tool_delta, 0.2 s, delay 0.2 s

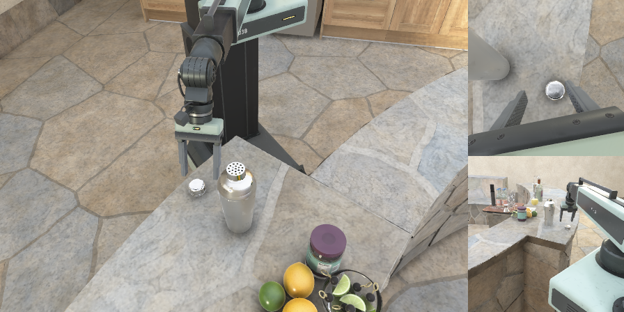R -120 686 612, -7 94 -35, -98 0 18, 73. Camera 762, -3 72 70, 100 5 0

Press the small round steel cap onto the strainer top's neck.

R470516489499499502507
